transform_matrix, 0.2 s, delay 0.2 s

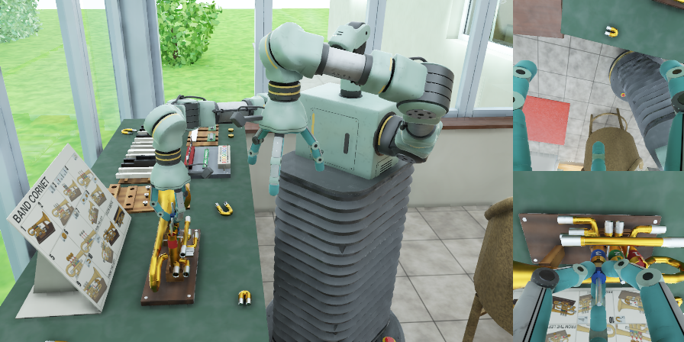R 586 -135 166, 0 0 -100, 95 31 0, 11, tips 0 -13 146, 11 6 146, -13 7 146. L 516 153 361, 0 0 -100, 0 -100 0, 142, tips 0 82 147, 71 -41 147, -71 -41 147. Base. Camera 1134 663 735, -66 -62 -43, -69 73 0
right matrix: -0.307 0.952 -0.002 0.586 0.952 0.307 0.003 -0.135 0.004 -0.001 -1.000 0.166; gripper: 0.011; thumb: 0.000 -0.013 0.146; index: 0.011 0.006 0.146; middle: -0.013 0.007 0.146
left matrix: 1.000 0.000 -0.001 0.516 0.000 -1.000 -0.001 0.153 -0.001 0.001 -1.000 0.361; gripper: 0.142; thumb: 0.000 0.082 0.147; index: 0.071 -0.041 0.147; middle: -0.071 -0.041 0.147
base: 0.000 0.000 0.000

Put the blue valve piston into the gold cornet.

right matrix: -0.306 0.952 -0.002 0.586 0.952 0.306 0.003 -0.135 0.003 -0.001 -1.000 0.161; gripper: 0.000; thumb: 0.000 0.003 0.138; index: -0.010 -0.004 0.133; middle: 0.008 -0.005 0.132
left matrix: 1.000 0.000 -0.002 0.516 0.000 -1.000 0.000 0.153 -0.002 0.000 -1.000 0.361
